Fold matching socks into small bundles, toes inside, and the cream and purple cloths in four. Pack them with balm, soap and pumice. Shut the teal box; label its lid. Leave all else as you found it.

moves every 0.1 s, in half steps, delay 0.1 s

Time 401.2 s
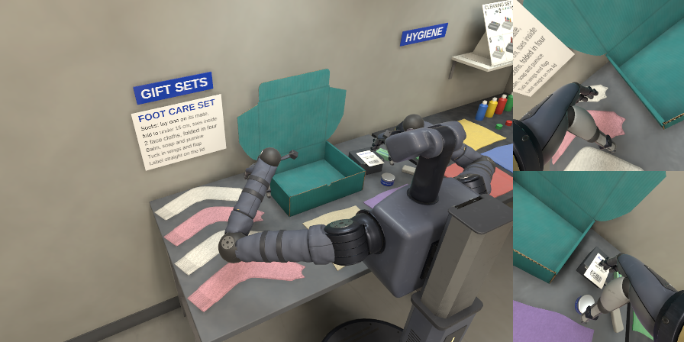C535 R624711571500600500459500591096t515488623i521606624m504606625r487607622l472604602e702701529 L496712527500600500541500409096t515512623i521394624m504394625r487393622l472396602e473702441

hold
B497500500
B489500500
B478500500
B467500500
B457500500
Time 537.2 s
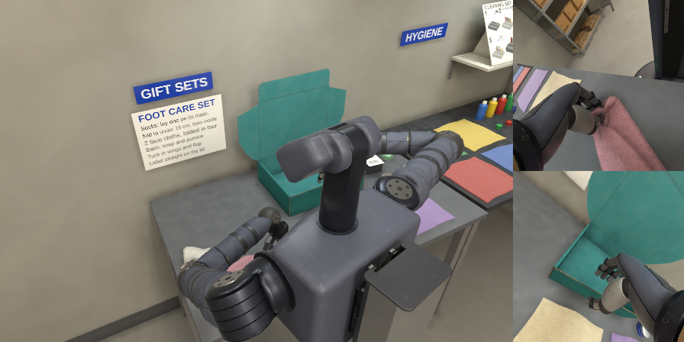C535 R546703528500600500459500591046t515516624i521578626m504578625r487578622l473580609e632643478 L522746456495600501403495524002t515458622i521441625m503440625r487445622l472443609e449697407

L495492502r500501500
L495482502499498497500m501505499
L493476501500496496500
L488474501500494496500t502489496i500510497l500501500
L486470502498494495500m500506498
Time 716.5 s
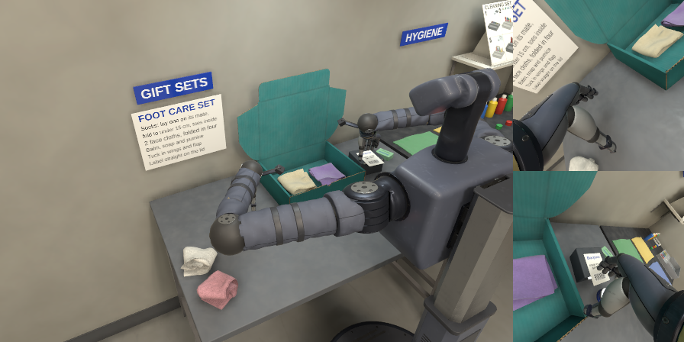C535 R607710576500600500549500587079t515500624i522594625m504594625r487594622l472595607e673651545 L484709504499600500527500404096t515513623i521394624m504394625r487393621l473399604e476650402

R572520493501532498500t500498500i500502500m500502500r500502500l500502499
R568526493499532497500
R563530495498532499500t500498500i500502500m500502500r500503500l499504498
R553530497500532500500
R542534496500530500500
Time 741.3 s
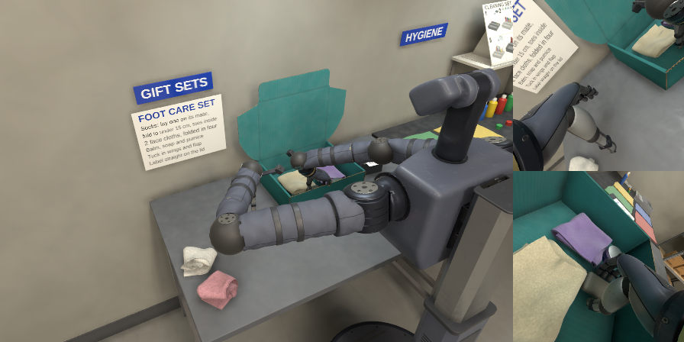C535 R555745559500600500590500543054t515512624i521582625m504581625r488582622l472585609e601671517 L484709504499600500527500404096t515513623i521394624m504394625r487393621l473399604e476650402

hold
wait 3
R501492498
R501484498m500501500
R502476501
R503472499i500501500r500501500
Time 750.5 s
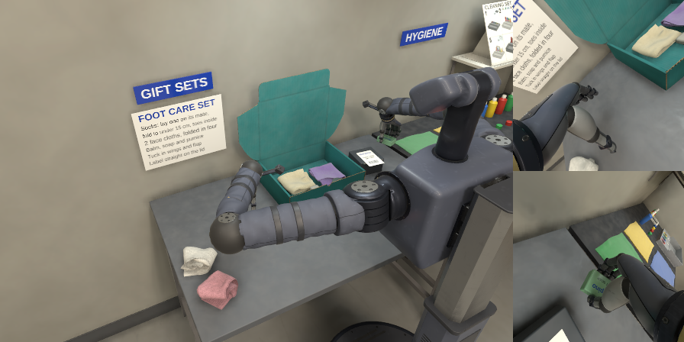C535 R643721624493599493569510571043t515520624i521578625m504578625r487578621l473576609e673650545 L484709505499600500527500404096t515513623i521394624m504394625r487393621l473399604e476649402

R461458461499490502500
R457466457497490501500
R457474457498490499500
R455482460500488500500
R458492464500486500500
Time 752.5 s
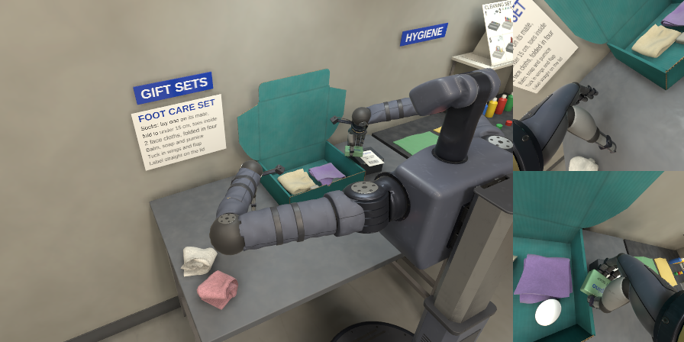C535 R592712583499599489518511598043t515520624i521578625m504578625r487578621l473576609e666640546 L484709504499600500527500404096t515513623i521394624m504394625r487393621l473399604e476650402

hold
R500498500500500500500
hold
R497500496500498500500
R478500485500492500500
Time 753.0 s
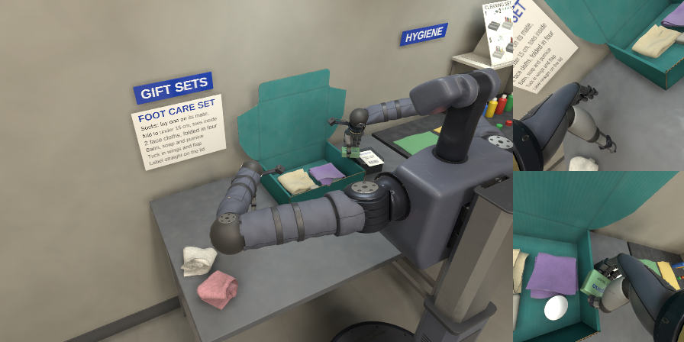C535 R590712581499599489515511598043t515520624i521578625m504578625r487578621l473576609e664640546 L484709505499600500527500404096t515513623i521394624m504394625r487393621l473399604e476649402

R458498473500486500500
R448498466502482501500
R446500465502482501500r501498500l499499500
R446500465500482500500
R447498467500482500500
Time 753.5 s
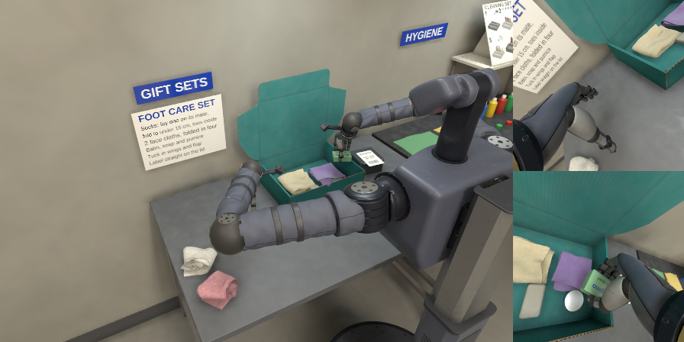C535 R577712573500599490500510599043t515520624i521578625m504578625r488578621l472576609e657640546 L484709504499600500527500404096t515513623i521394624m504394625r487393621l473399604e476649402

R449498468500484500500
R449500468500484500500
R447500467500484500500
R447500467500484500500
R444502468500484500500
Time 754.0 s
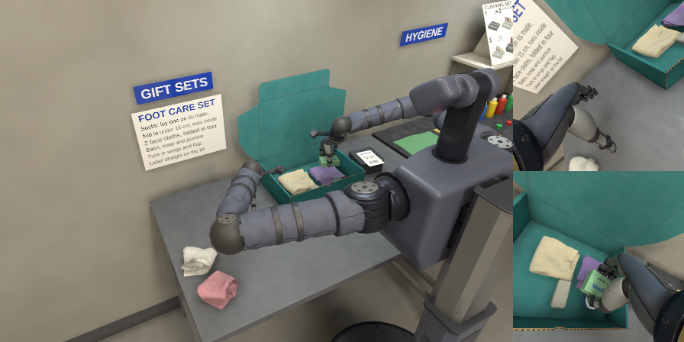C535 R563712564502599490484511598043t515520624i521578625m504578625r488578621l472576609e646641545 L484709504499600500527500404096t515513623i521394624m504394625r487393621l473399604e476649402

R439504466499486502500
R437506465499486502500
R437508465500486500500
R440512468500488500500
R447516472502488501500
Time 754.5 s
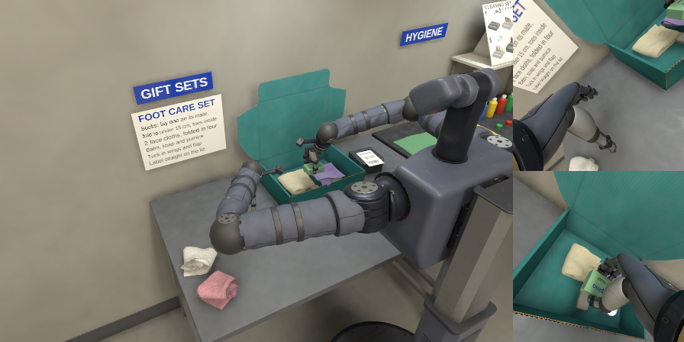C535 R546714555504599489471511595043t515520624i521578625m504578625r488578621l472576609e632643542 L484709504499600500527500404096t515513623i521394624m504394625r487393621l473399604e476649402

R459516475502486501500i499488498r500498500l501499500
R468518480500486500500
R479526488499490502500
R487536491499494502500
R492546494500496500500
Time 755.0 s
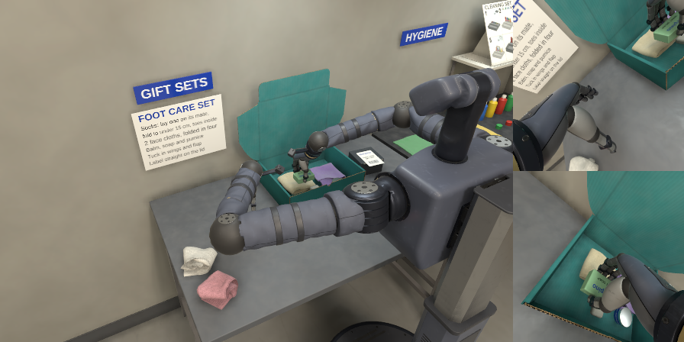C535 R536720550504599490460511591043t515520624i520578625m504578625r488578622l473576609e623647538 L484709504499600500527500404096t515513623i521394624m504394625r487393621l473399604e476649402

R495554496502496501500
R497550496502496501500
R499544497
R501540498
R504536497
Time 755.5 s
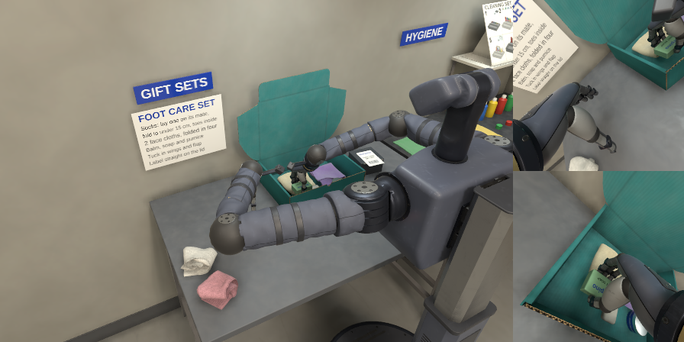C535 R535734548505599490458511590043t515520624i520578625m504578625r488578622l473576609e620655536 L484709504499600500527500404096t515513623i521394624m504394625r487393621l473399604e476649402

R501530498
R501526498
R503524499
R502520501t502521495i500489499l500498500
R500516500
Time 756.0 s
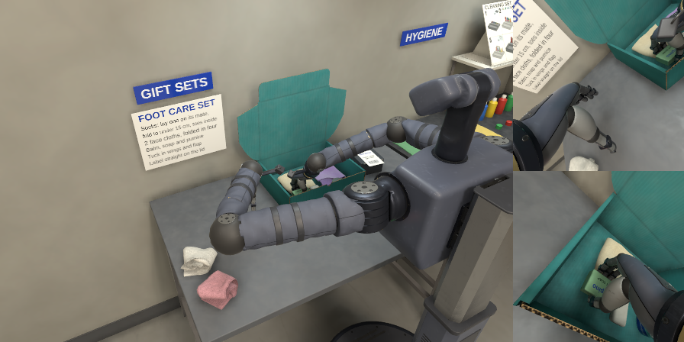C535 R535742548505599491458511590043t515520624i520578625m504578625r488578622l473576609e619660535 L484709504499600500527500404096t515513623i521394624m504394625r487393621l473399604e476649402

R501512498
R501506498
hold
hold
R501504498
R501506498
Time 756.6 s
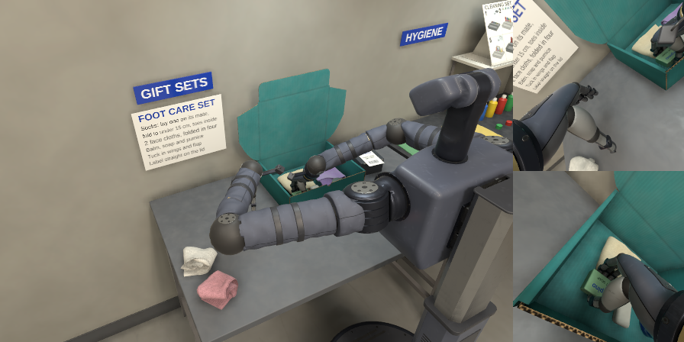C535 R535744548504599491458510590043t516520624i521578626m504578625r488578622l472575609e619662534 L484709504499600500527500404096t515513623i521394624m504394625r487393621l473399604e476649402

R503506499
R503506499498498499500
hold
hold
R500500500500500500500
hold
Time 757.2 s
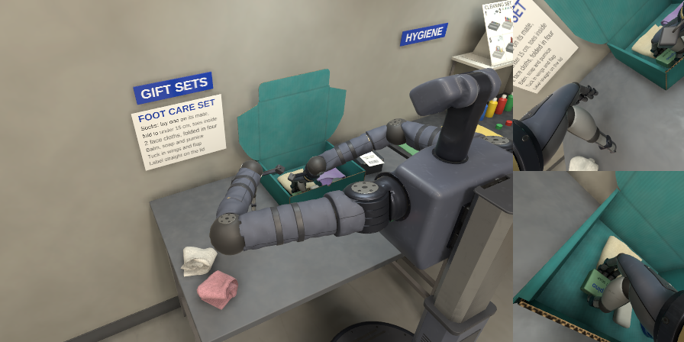C535 R535744548504599491457510590043t516520624i521578626m504578625r488578622l472575609e619662534 L484709504499600500527500404096t515513623i521394624m504394625r487393621l473399604e476649402

hold
hold
R500500500500500500500
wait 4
R500502500498500499500
R503506499496500498500
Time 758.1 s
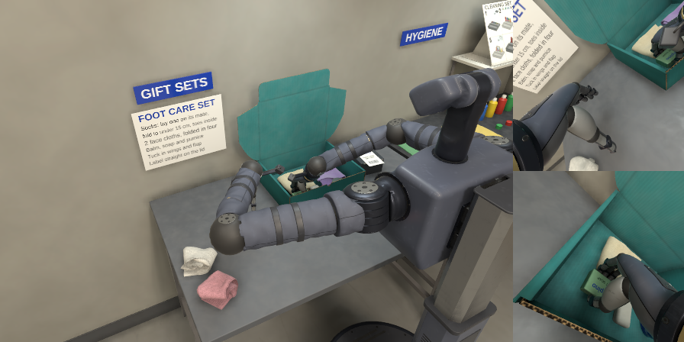C535 R535744548504600492457509590043t516520624i521578626m504578625r488578622l472575609e619662534 L484709504499600500527500404096t515513623i521394624m504394625r487393621l473399604e476649402

hold
Rt500519496i500489498m500495499r500498500
Rt500514497i500491499m500496499l500500501
R501504498t499502500i500497500m500499500r500501500l500503500
Rt499495500i500501500m500501500r500503500l501504500
Rt499494500i500502500m500502500l500507500
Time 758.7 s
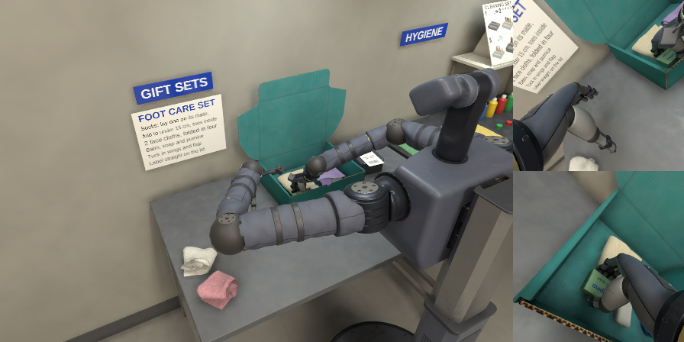C535 R535744548505599491457510590045t516519625i521579626m504579625r488578622l472577609e619662534 L484709504499600500527500404096t515513623i521394624m504394625r487393621l473399604e476649402

Rt499492500i500504500m500504500r500504500l500507500
R503504499497502501500i501504500m500505501
Rt500497500i501504500
R502506501498500499500i501504500m500504501
Rt500501500m500503500
hold
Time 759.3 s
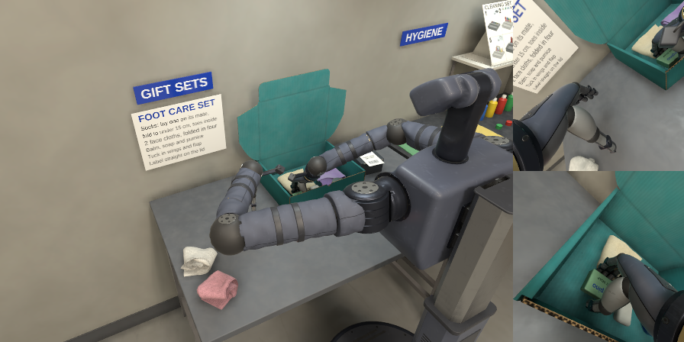C535 R536744547504599491457510590057t515511625i521583625m504582625r488582622l473584609e619662534 L484709504499600500527500404096t515513623i521394624m504394625r487393621l473399604e476649402

R499502502m500503500
R500488504
R500472504m500503500r500501500l500501500
R500456504t500499500i499499500
R500446504m500499500
R503444504i500498500m500498500
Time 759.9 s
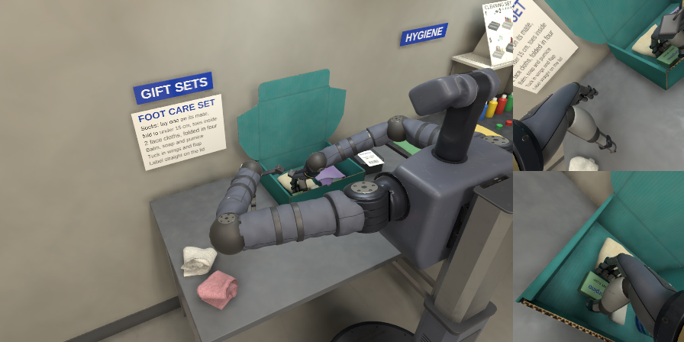C535 R535739548505599490458511590059t515511625i521585626m504585625r488583622l473585609e620658535 L484709505499600500527500404096t515513623i521394624m504394625r487393621l473399604e476650402

R505446503i500499500
R507446504
R513448506
R513454506
R511462505
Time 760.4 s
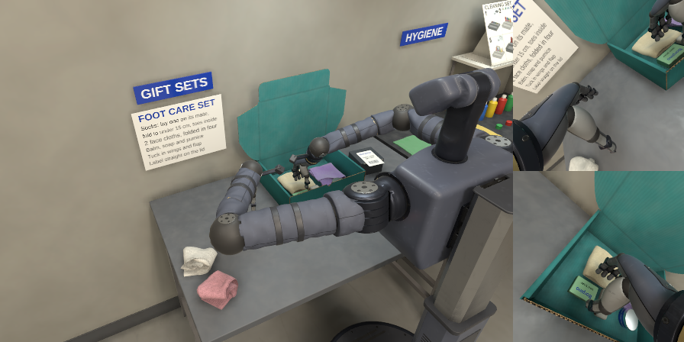C535 R537725549504599490458511590058t515511625i521583626m504584625r488583622l473586609e624649538 L484709504499600500527500404096t515513623i521394624m504394625r487393621l473399604e476649402

R505480503
R502494501
hold
hold
R512496503500498500500 L495500497
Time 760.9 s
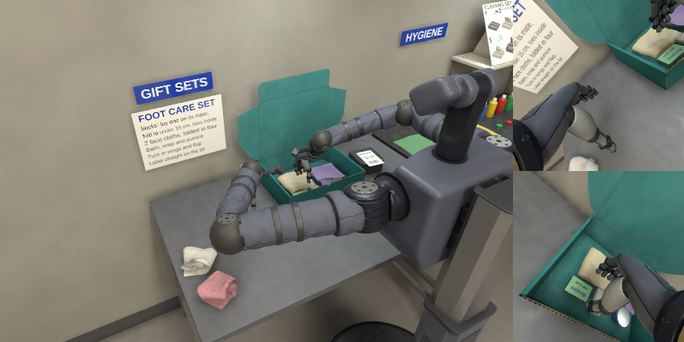C535 R539719550505599490457511590058t515511625i521583626m504584625r488583622l473586609e626646539 L484709504499600500527500404096t515513623i521394624m504394625r487393621l473399604e476649402

R522490506t500501500 L490500493500502500500
R533486510500498500500t500501500m500499500 L487500491500504500500
R541482511500496500500l500499500 L481500489500504500500
R552476517500494500500t500505500i500497500m500498500 L477502484500506500500
R562474519502494501500t500501500i500499500m500499500r500499500l500499500 L471502481500508500500
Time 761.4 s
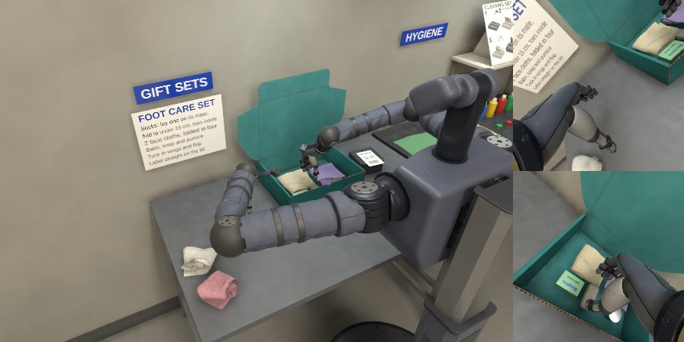C535 R547715552505599490455511589057t515511625i521583626m504583625r488583622l473585609e633644542 L480709502500600500524500403096t515513623i521394624m504394625r487393621l473399604e476649400

R570472521502494501500t500505500i500497500m500498500 L466502479500508500500
R574470523500494500500t500500499i500499500m500499500r500498500l500499500 L467504477500508500500
R577472524500494500500t500499500 L465506476500508500500
R577474524502494501500t500498500m500499500l500499500 L467506477500508500500
R578478523500494500500 L465504476500508500500
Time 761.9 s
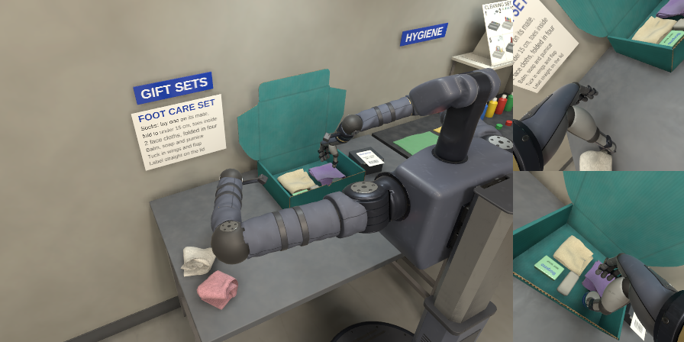C535 R567707559504600492450509586052t515514624i521580626m504581625r488581622l473583609e654638546 L470711496500600500516500401096t515513623i521394624m504394625r487393621l473399604e477648394

R577478524500494500500t500501500r500499500l500499500 L465506476501508498500
R579482525502494501500i500499500m500499500 L468508475500508500500
R579484525502492501500r500498500l500499500 L468508475500508500500
R579488525500492500500t500506500i500497500m500498500 L468506475500506500500
R578492527500494500500t500501500i500499500m500499500r500498500l500498500 L468508473500506500500
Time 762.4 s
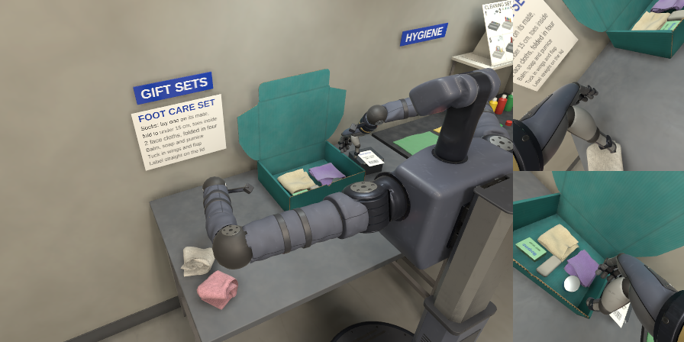C535 R589702566504600494444507583051t515514624i521580626m504580625r488580622l473582609e678635544 L461712489500600500508500400096t515513623i521394624m504394625r487393621l473399604e479647390

R578494527502494501500t500506499i500496499m500498499 L468510473500508500500
R576494526504492502500t500500499i500499500m500499500 L470512474500508500500
R578494527502492501500t500499500m500499500r500499500e569498464 L470512474500506500500
R581494526502494501500t500499500m500501500r500498500l500498500 L469512472500506500500
R581494526502494501500t500499501i500499500m500499500 L469514472500506500500
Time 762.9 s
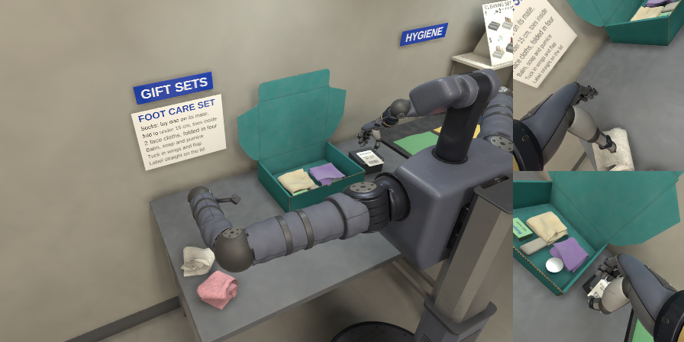C535 R611700573503600496438505579046t515517624i521577626m504578625r488578622l473580609e699636535 L452716482500600500502500400096t515513623i521394624m504394625r487393621l473399604e479647387

R580496528502492501500i500499500m499500500 L471514473500506500500
R579496530502492501500t500505500i500497500m500498500 L471516473500508500500
R580496528502494501500t500502500i500498500m500497500r500499500l499499500 L471516473500508500500
R574498527503494504500t500506499i500497499m500498500 L475516474500506500500
R566498524501494503500t500499500i500499500m500498500r500498500l500499500 L477514475499506502500
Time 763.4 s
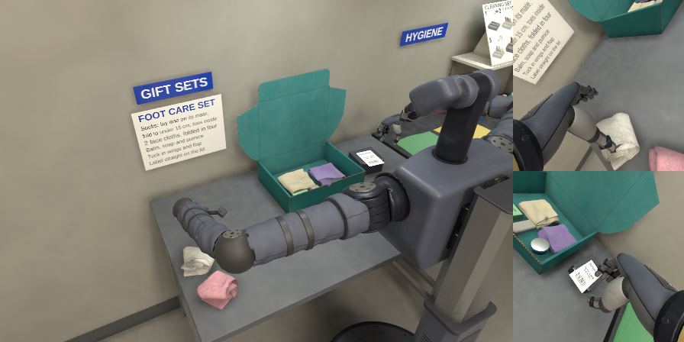C535 R633699581502600498433502574041t515520624i521575625m504576625r488576622l473578609e716639524 L444720474500600501495501400096t515513623i521394624m504394625r487393621l473399604e480647387

R557498519502494501500t500499500l500499500 L481512480
R546500516e516498481 L486510484500504500500
R528502511500496500500e504476491 L488508488
R520500510502498501500e501460494 L491506491500502500500
R515498505e501466494 L495504493
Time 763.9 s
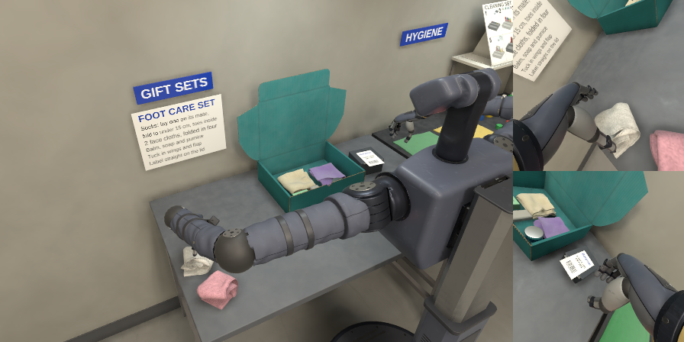C535 R645699586500600500430500571040t515519624i521574625m504574625r488575622l472577609e722639517 L440723470500600500491500400096t515513623i521394624m504394625r487393621l473399604e480647387

hold
hold
R502502501
hold
L499504502
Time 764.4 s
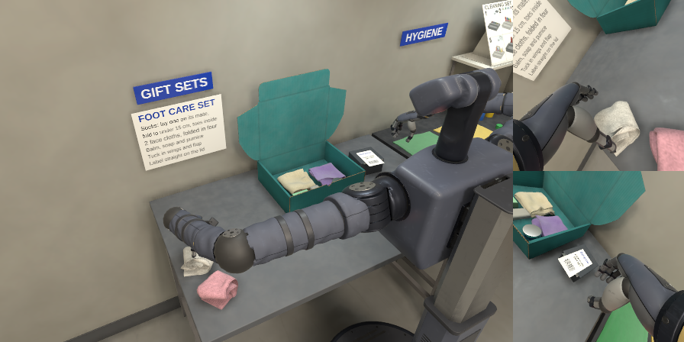C535 R647699586500600500430500571040t515519624i521574625m504574625r488575622l472577609e722635516 L440723469500600500491500400096t515513623i521394624m504394625r487393621l473399604e480647387

L497512501498500499500
L497522501
L497528501
L497532501497500501500
L496534500
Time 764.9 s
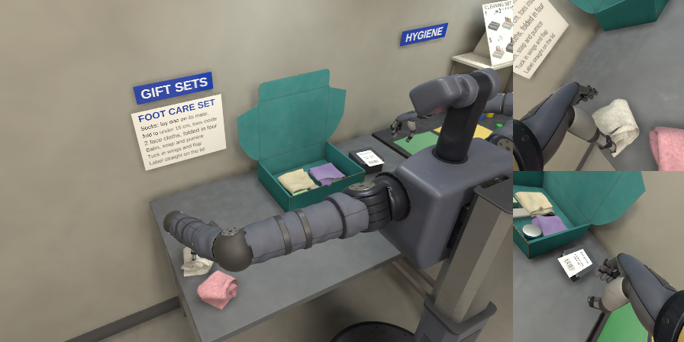C535 R647699586500600500430500571040t515519624i521574625m504574625r488575622l472577609e722635516 L439728469500600499490499400096t515513623i521394624m504394625r487393621l473399604e479648389

L497536501497500501500
L497536501
L497534501
L498534499
L498532499
